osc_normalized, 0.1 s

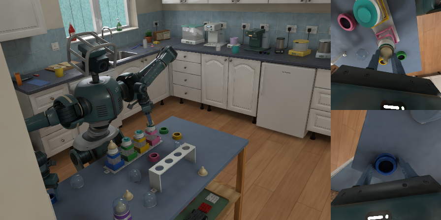R 238 -487 17, 1 0 -100, 74 67 1, 71. L 278 145 147, 11 14 -98, -79 61 0, 32. Base. Camera 1285 -835 867, -61 67 -42, 76 65 -6

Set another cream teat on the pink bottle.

[0.001, -0.001, -0.003, 0.000, 0.000, 0.000, 0.01, 0.002, 0.000, -0.010, 0.004, 0.001, 0.001, 0.05, 0.000, 0.000, 0.000]
